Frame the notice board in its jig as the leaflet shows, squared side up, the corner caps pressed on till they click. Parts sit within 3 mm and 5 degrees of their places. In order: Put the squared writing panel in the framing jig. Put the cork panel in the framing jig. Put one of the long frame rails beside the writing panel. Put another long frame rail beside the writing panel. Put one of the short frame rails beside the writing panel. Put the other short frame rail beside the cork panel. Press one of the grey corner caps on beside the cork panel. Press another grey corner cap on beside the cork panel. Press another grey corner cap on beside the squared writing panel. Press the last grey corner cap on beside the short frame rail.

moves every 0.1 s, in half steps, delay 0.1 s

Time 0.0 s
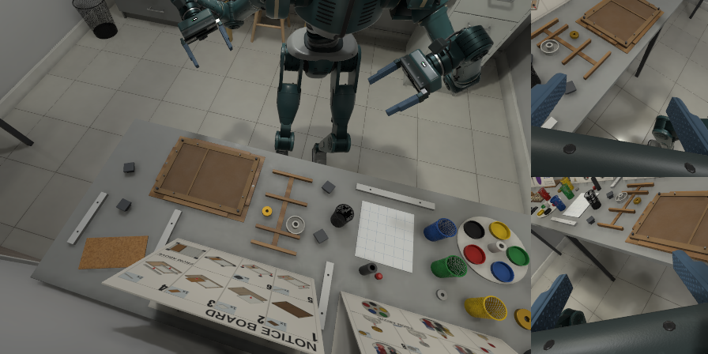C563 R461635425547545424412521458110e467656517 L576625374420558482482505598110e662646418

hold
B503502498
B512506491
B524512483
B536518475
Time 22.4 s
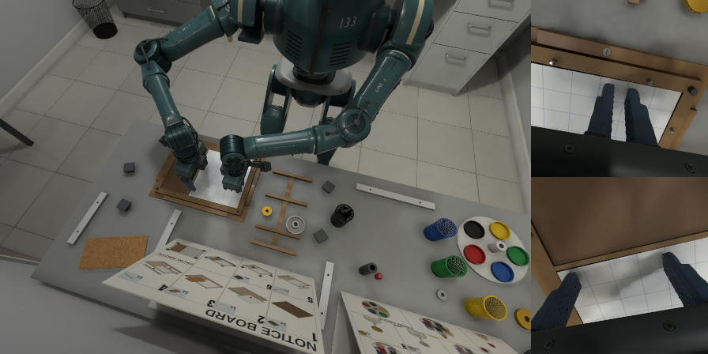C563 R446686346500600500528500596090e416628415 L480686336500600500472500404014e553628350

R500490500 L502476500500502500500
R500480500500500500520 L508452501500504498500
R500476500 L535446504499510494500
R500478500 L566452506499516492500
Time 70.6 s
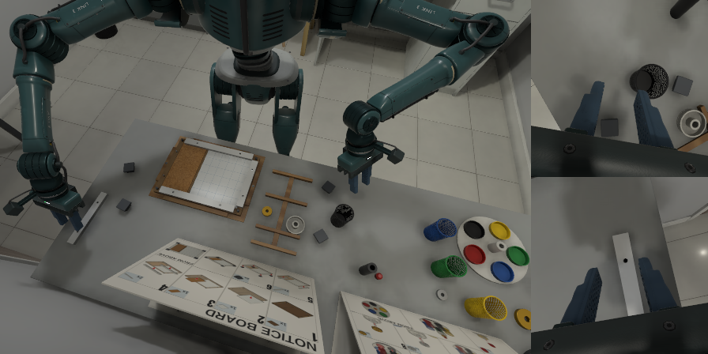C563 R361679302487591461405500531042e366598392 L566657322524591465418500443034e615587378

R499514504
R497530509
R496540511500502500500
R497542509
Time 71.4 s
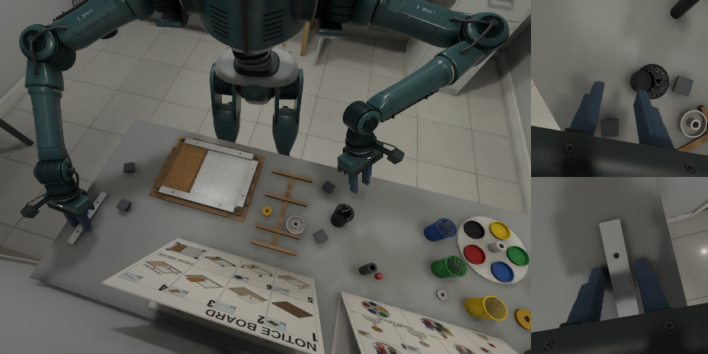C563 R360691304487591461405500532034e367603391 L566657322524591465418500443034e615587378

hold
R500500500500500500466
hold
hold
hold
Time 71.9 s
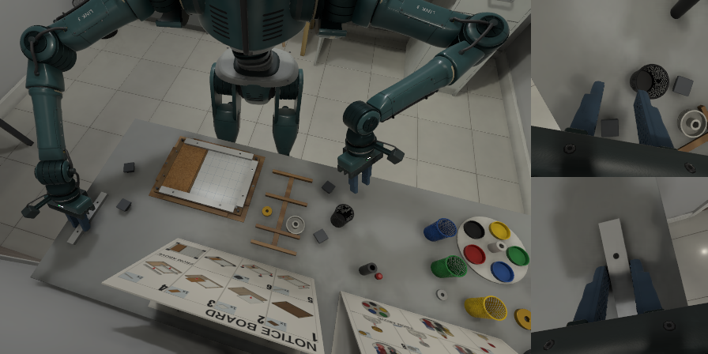C563 R360691304487591461405500532022e368603390 L566657322524591465418500443034e615587378

hold
hold
R502476502
R505450507
R522434522e475458531
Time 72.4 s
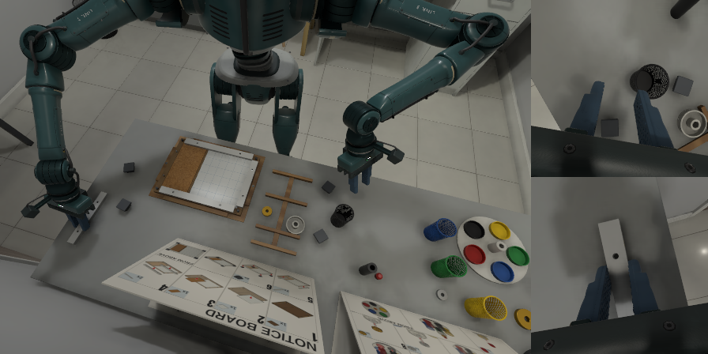C563 R360690304487591461405500532021e367602391 L566657322524591465418500443034e615587378

R542434541500498500500
R557450559
R567468569502498500500
R574484572
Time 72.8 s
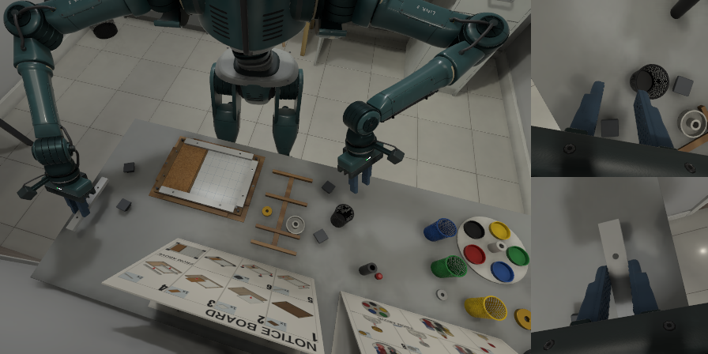C563 R368676313487591460405500531021e361594401 L566657322524591465418500443034e615587378

R576494574502498498500
R577500578
R575500576500498500500
R575502576502496500500
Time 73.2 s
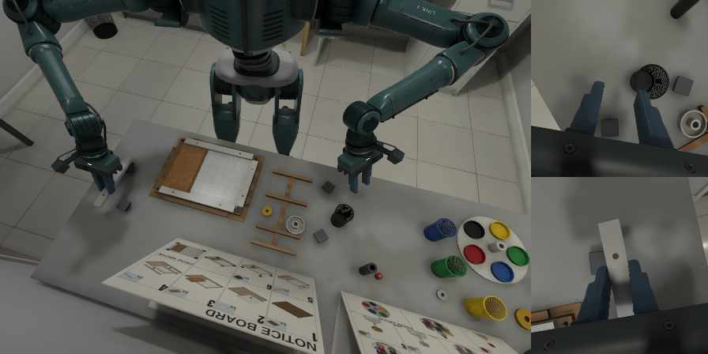C563 R385674329488591460405500530021e358593411 L566657322524591465418500443034e615587378

R577504576
R574514574
R569522569500498500500
R552532550e503514485
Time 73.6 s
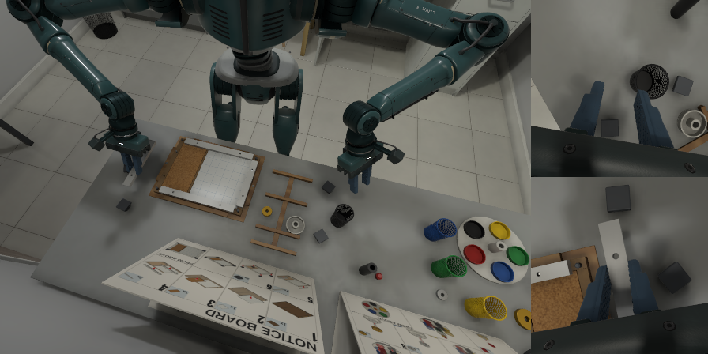C563 R399674344488591461404500528021e357594414 L566657322524591465418500443034e615587378

R530538531e507516481
R515526514e504510487
hold
hold
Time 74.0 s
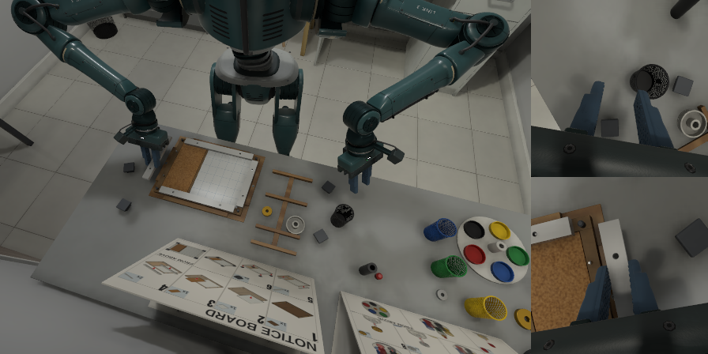C563 R408681354488591460404500528021e358597411 L566657322524591465418500443034e615587378

hold
hold
R515504495
R533508490
R540508487
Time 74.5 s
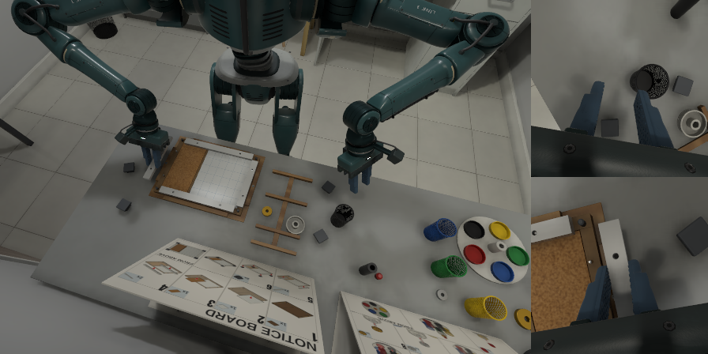C563 R410682353489591460404500528021e359598410 L566657322524591465418500443034e615587378

R536508487
R523510494
R508512499
R500514500
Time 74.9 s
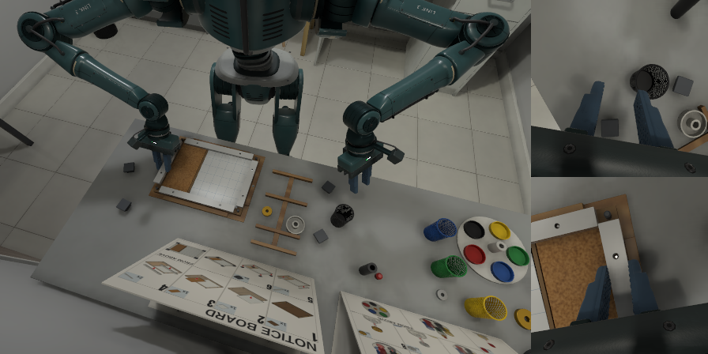C563 R417684351488591460404500528021e362602402 L566657322524591465418500443034e615587378

R498512500
R500508500
R500502500500498500500
R500500500
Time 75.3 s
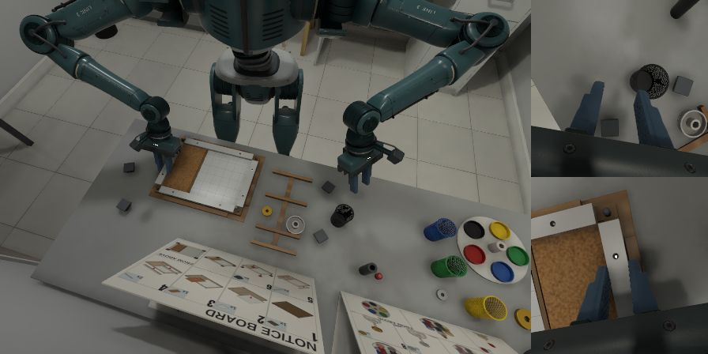C563 R417686351488591460404500528021e362603402 L566657322524591465418500443034e615587378

hold
hold
R500504500
R500506500500500500513
hold
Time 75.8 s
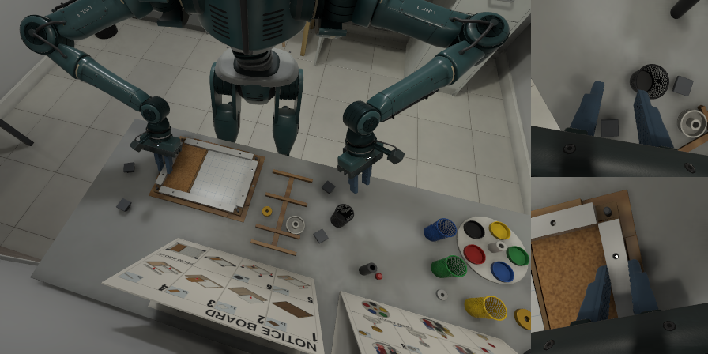C563 R417687351489591460404500527021e362603402 L566657322524591465418500443034e615587378

hold
R500500500
hold
hold
R500480500500500500526
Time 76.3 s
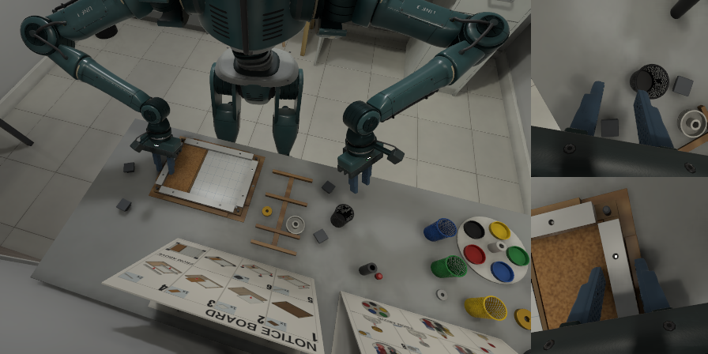C563 R417687351489591460404500527034e362604402 L566657322524591465418500443034e615587378

R495462495
R480456477500504500500
R464460458500508500500
R451474442500508500500e496474499
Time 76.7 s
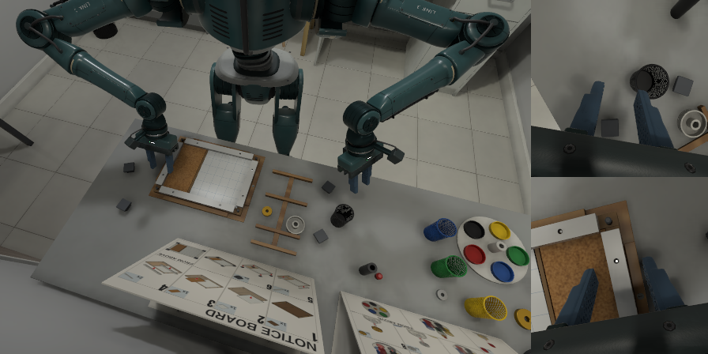C563 R415681349488591460404500528055e361601404 L566657322524591465418500443034e615587378

R442490435500508500500
R441498431500508500500
R440498429500508500500
R443500433498508500500
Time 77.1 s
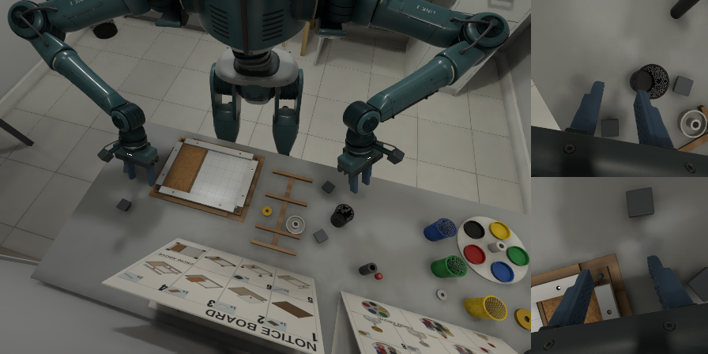C563 R403677335486591461406500534060e361597403 L566657322524591465418500443034e615587378

R444500437498508500500
R454504449500506502500
R467506461498504502500
R484504480498502500500
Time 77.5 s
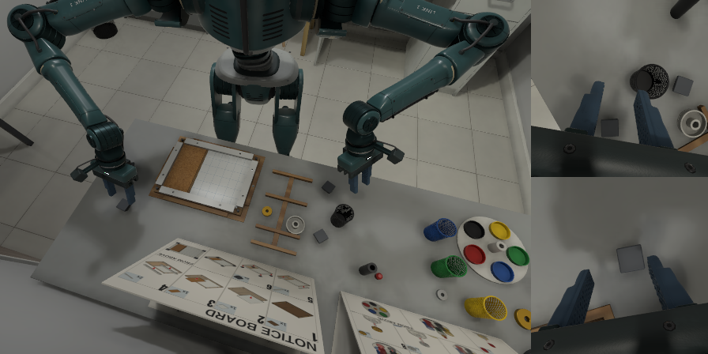C563 R392678321484591462408500539060e362597399 L566657322524591465418500443034e615587378

R495502497
hold
hold
R497522507500502500486e501498496
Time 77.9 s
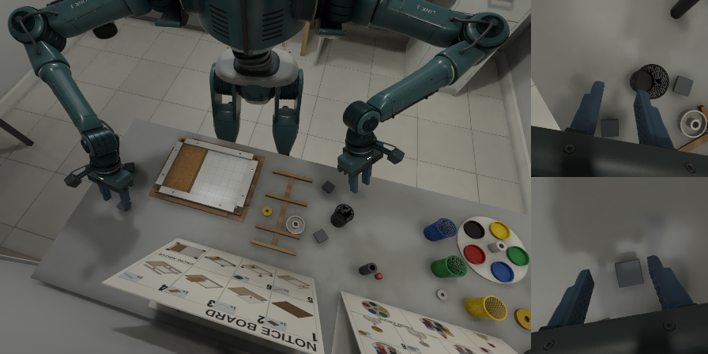C563 R390678319483591462408500540060e363597398 L566657322524591465418500443034e615587378

R492542512e503508495
R493546507
R497542505
R498524502
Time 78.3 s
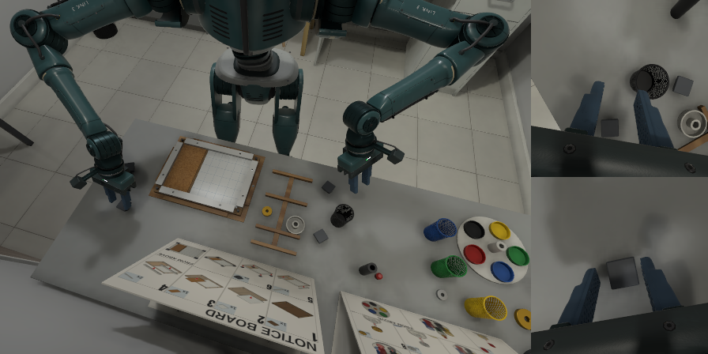C563 R389684320483591462409500541046e363599397 L566657322524591465418500443034e615587378

hold
hold
R500500502500500500460
R500500500500500500460
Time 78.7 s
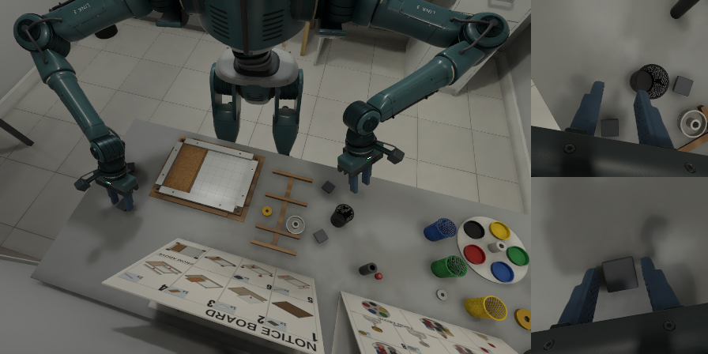C563 R388688321483591462409500541046e364600397 L566657322524591465418500443034e615587378

R500500500500500500460
hold
hold
hold
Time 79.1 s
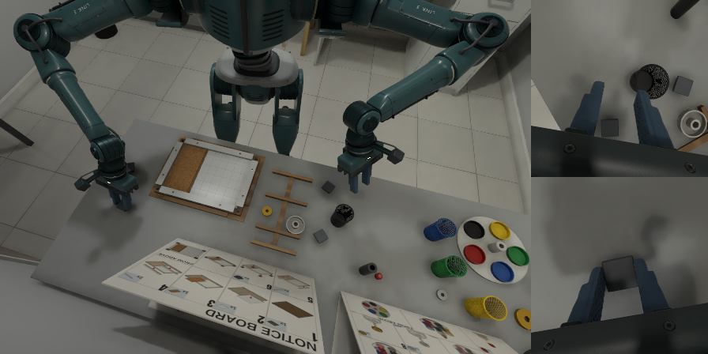C563 R388688321483591462409500541033e364600397 L566657322524591465418500443034e615587378

R500480500
R505458503500498500500
R521442515500494500500
R539440525500492500500
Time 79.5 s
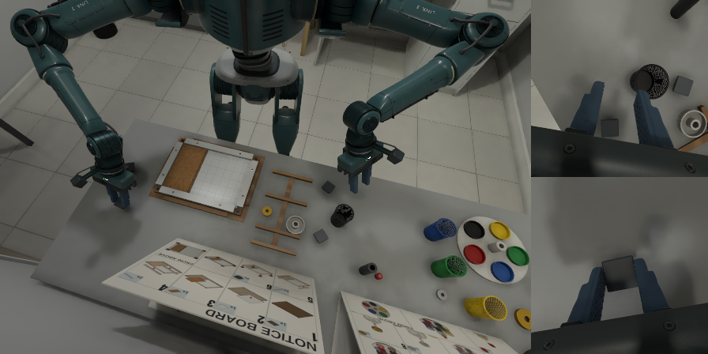C563 R389682322483591461408500540033e363598398 L566657322524591465418500443034e615587378

R558456540502490500500
R572478550502488500500
R577496553500490500500e501500496
R572506550500490500500
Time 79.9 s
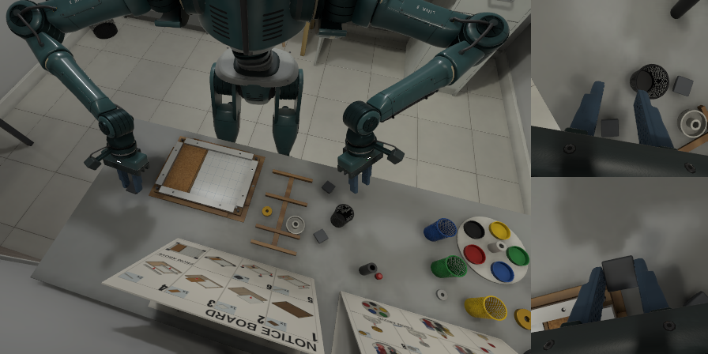C563 R401674329486591461406500533033e361596402 L566657322524591465418500443034e615587378

R558514538500492500500
R540522527502494500500
R521516515
R505506505500498498500
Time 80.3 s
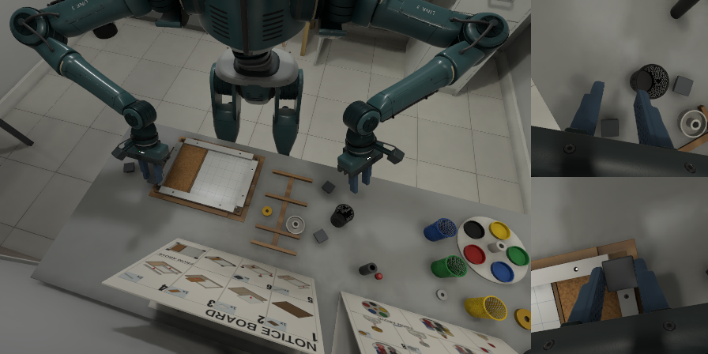C563 R414677339488591460404500527033e362598399 L566657322524591465418500443034e615587378

R500500500
hold
hold
hold
R496506491
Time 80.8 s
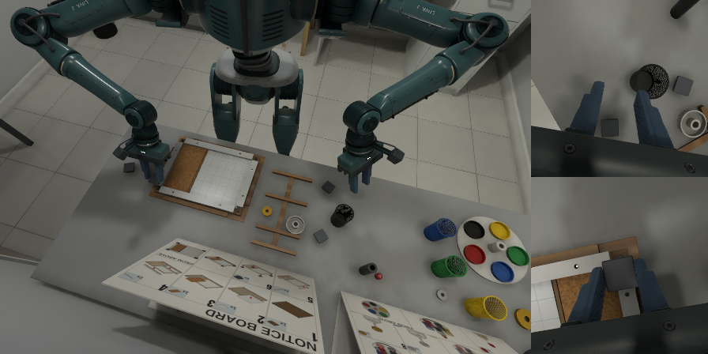C563 R414678339489591460404501527033e362598400 L566657322524591465418500443034e615587378

R493512483
R492514479
R494512481500502500500
R496510489
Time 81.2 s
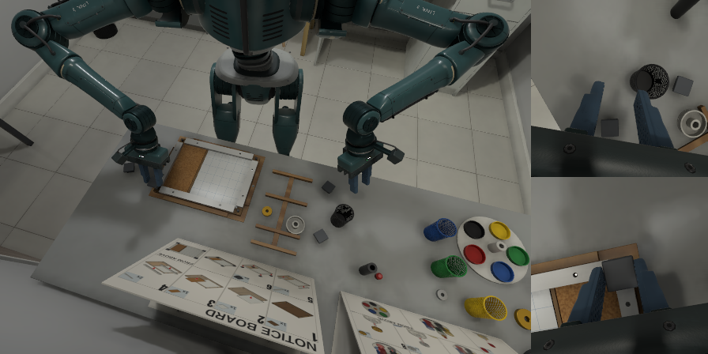C563 R413680336489591460404501527033e363599398 L566657322524591465418500443034e615587378

R499510496
R500508500
R500506502
R502504502
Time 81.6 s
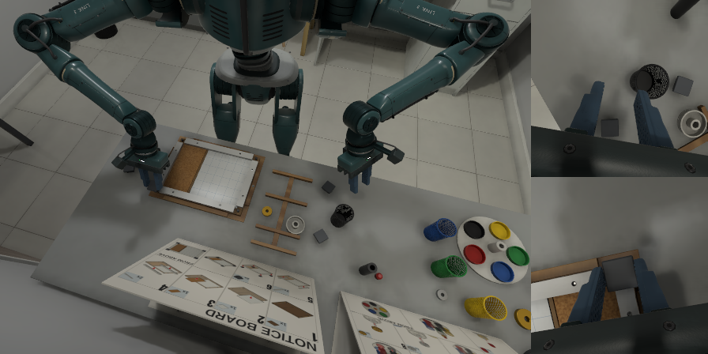C563 R412682334489591460404501528033e363600397 L566657322524591465418500443034e615587379

R503506504
R505508503
R502506502
R500504500
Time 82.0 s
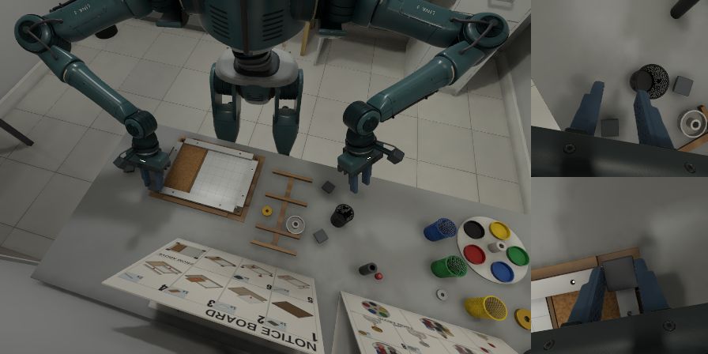C563 R413683335489591460404501528033e364601397 L566657322524591465418500443034e615587378

R500504500
R500504498
hold
R500500500
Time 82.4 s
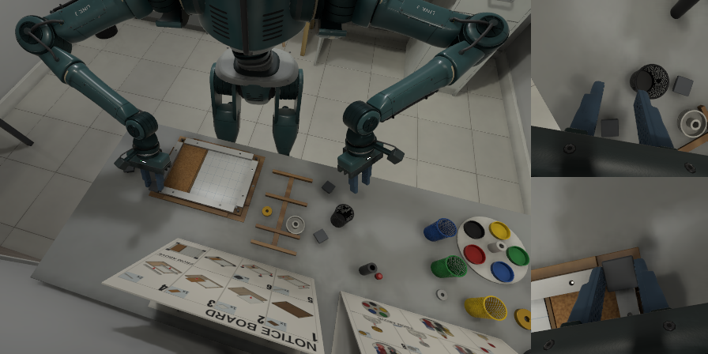C563 R413684335489591460404501528033e364601397 L566657322524591465418500443034e615587378

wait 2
R500504500
R500508500
R500510500
R500516500
